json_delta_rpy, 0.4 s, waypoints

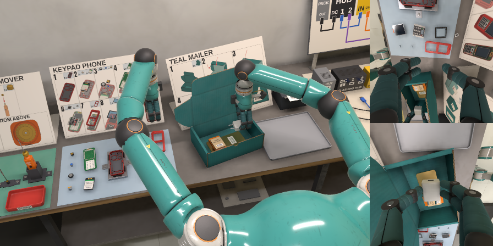R 590 -33 118, -1 1 -100, -100 -2 1, 33, tips 0 -26 146, 12 25 147, -12 25 147. L 648 285 188, -1 0 -100, 100 -2 -1, 42, tips 0 30 145, 12 -29 146, -12 -29 146. Base. Camera -371 311 1096, 72 -9 -69, -19 -98 -6

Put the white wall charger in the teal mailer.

{"right": {"position": {"x": 12.7, "y": 14.9, "z": -34.6}, "rotation": {"roll": 0.0, "pitch": 0.2, "yaw": 9.9}, "grip": 0.15, "thumb": {"thumb_x": 0.0, "thumb_y": 11.7, "thumb_z": -3.1}, "index": {"index_x": 0.0, "index_y": -8.8, "index_z": -2.0}, "middle": {"middle_x": 0.0, "middle_y": -9.7, "middle_z": -2.3}}, "left": {"position": {"x": 0.0, "y": 0.0, "z": -0.3}, "thumb": {"thumb_x": 0.0, "thumb_y": 0.2, "thumb_z": 0.0}, "index": {"index_x": 0.0, "index_y": -0.1, "index_z": -0.1}, "middle": {"middle_x": 0.0, "middle_y": -0.1, "middle_z": -0.1}}}
